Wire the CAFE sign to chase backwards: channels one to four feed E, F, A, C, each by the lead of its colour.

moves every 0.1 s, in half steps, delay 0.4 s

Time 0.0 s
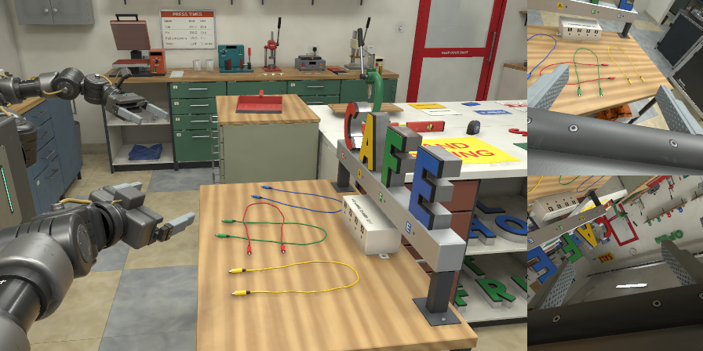C522 R457584419538519590414471542110e447566294 L421578545587531461462488408110e298562551

hold
R500498500 L500496500
R500490500e500490500 L500490500e500490500
R500478500e500478500 L500478500e500478500
R500466500e500466500 L500466498e500464500
R500456500e500456500 L500456498e500456500
R500446500e500446500 L500446500e500452500
R500444500e498442500 L500444500e500452500
R500450500e498450500 L500452500e500456500
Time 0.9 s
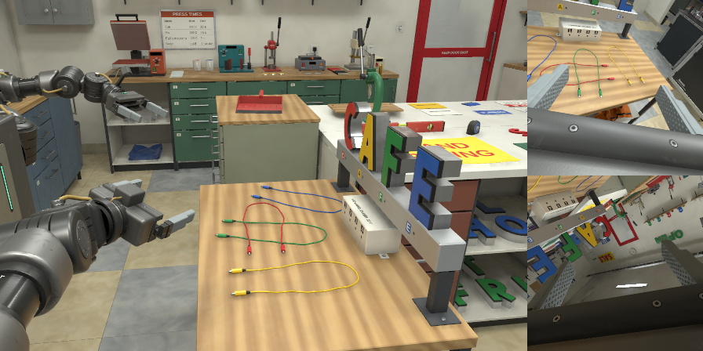C522 R457582419538519591414471542110e447564294 L421576545587531461462488408110e298561551

R498460500e500460500 L500460500e500462500
R500462498e500464500 L500462500e500462500
R500462498e500462500 L500460500e500460500
R500458500e500458500 L500458500e500458500
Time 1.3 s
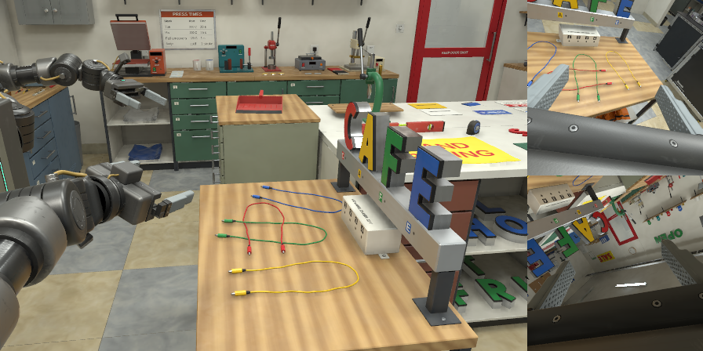C522 R457572420538519591414471542110e447554294 L421566545587531461462488408110e298552551

R500462500e500460500 L500460500e500460500
R500460500e500460500 L500460500e500462500
R500464500e500464500 L500464500e500464500
R500464500e500466500 L500466498e500466500
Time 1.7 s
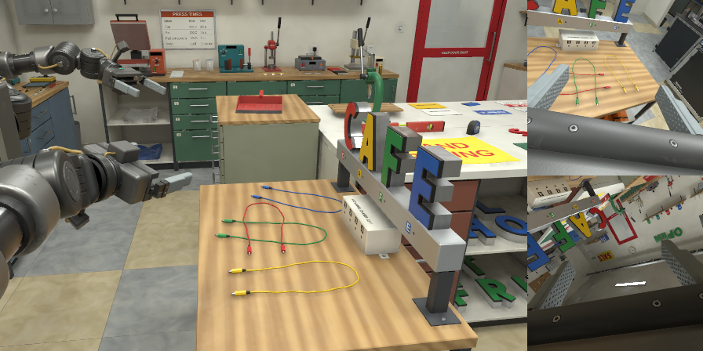C522 R457564419538519590414471542110e447546294 L421558545587531461462488408110e298544551

R500464500e500466500 L500466498e500464500
R500462500e500462500 L500462500e500462500
R500464500e500464500 L500462500e500462500
R500464500e500464500 L500464500e500464500
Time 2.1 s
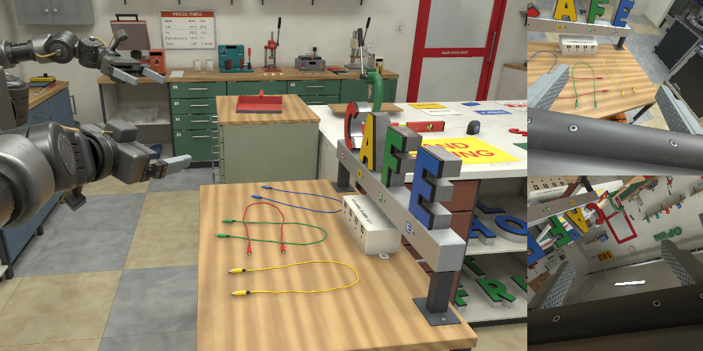C522 R457556419538519590414471542110e447539294 L421551545587531461462488408110e298536551

R500466500e500466500 L500466500e500466500
R500466498e500466500 L500466500e500466500
R500466498e500466500 L498466500e500466500
R500460500e500460500 L500460498e500462500
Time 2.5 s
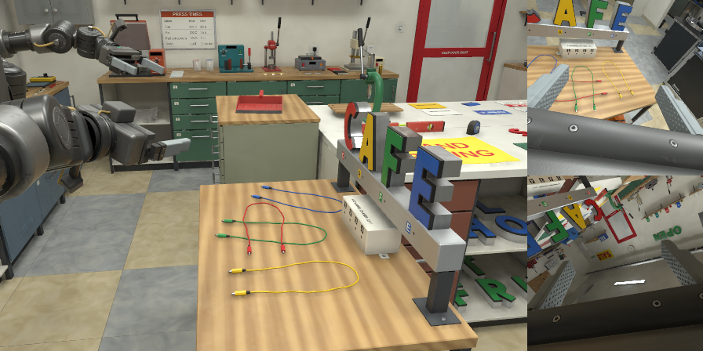C522 R457549420538519591414471542110e447531294 L421544545587531461462488408110e298529551

R500460500e500460500 L500460498e500462500
R500464500e500464500 L500464500e500462500
R500464500e500466500 L500464500e500462500
R500464500e500466500 L500464500e500462500
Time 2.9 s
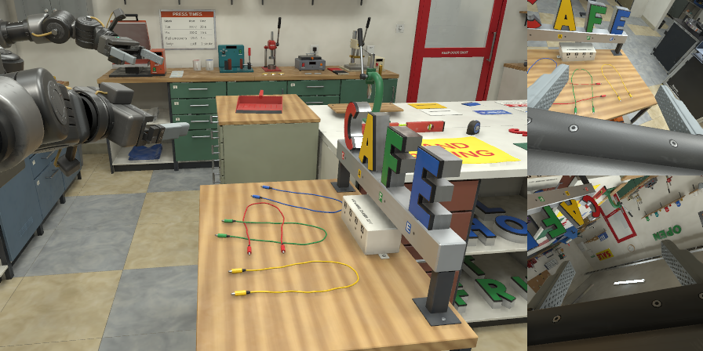C522 R457542419538519590414471542110e447525294 L421537545587531461462488408110e298522551

R500468500e500468500 L500466500e500464500
R500476498e502476500 L500474500e500468500
R500486498e502488500 L500486500e500480500
Re500496498
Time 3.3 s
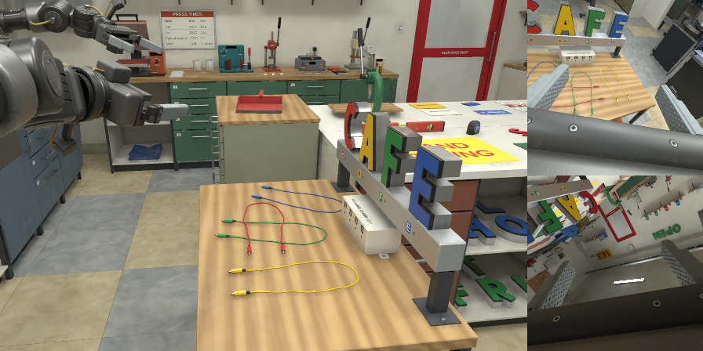C522 R457535419538519590414471542110e447517294 L421530545587531461462488408110e298515551

hold
hold
hold
R502506496501504510500 L505506493489498507500
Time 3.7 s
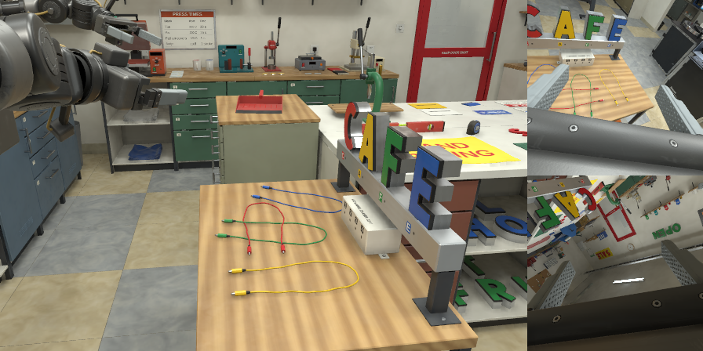C522 R457530419538519590414471542110e447513294 L421524545587531461462488408110e298509551

R507514487504508520500 L511514485475494514500
R514524479505512536500 L522526474458488526500
R519534470508518547500 L531534467445482537500
R525542462509524559500 L538544458432478548500
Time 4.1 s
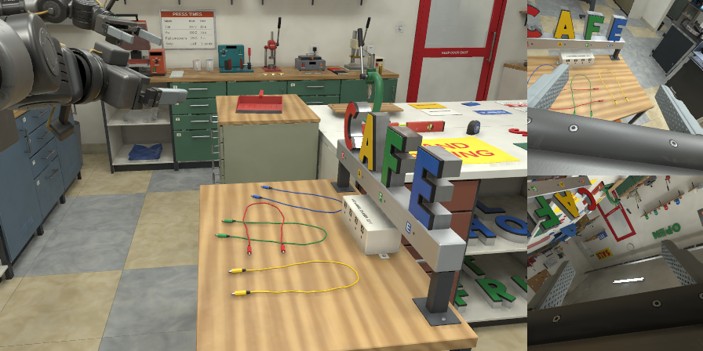C522 R457530419538519590414471542110e447513293 L421525545587531461462488408110e298508551

R526550455512530567500 L544552452427474555500
R530550453514534569500e480476482 L546554450427472559500
R528550453514538569500 L546554450429470561500
R528552453514540569500 L544556450433468562500
